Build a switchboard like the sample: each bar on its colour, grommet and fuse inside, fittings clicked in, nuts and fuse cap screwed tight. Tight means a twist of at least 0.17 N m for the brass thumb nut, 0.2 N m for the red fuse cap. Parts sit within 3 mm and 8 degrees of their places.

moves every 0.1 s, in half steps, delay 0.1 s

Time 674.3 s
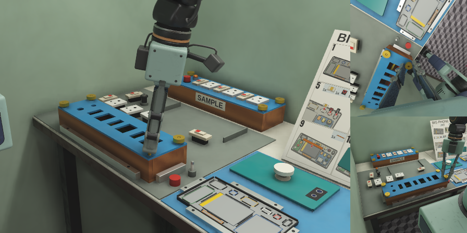C522 R489574415483599501496500400023e464432380

R500510500
hold
hold
R500502500500500500510
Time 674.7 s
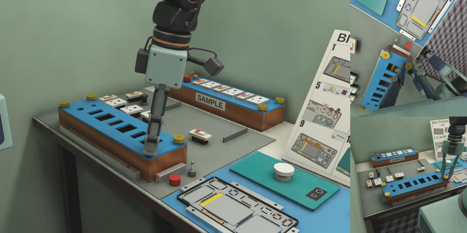C522 R489575415483599501496500400023e465433380

R500500500500500500507
hold
hold
hold
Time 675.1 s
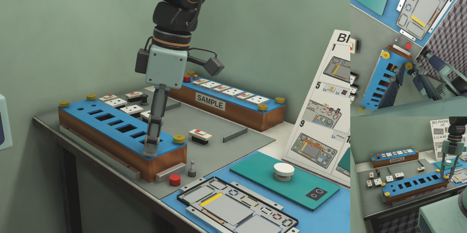C522 R489575415483599501496500400030e465433380

hold
hold
R500500500501486496500
R497502500504470491500
R494502501506448482500
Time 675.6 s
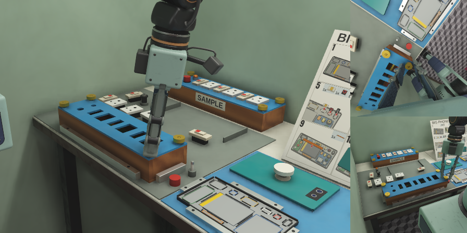C522 R489575415485599500504501400030e465433380

R496502499506434477500
R494500501504440481500
R497500500502460487500
R499502502500480493500
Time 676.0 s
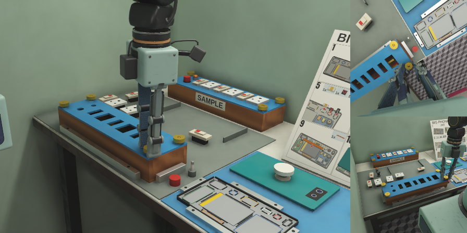C522 R488576415499600501544501410030e460430381

hold
R500500500
hold
hold
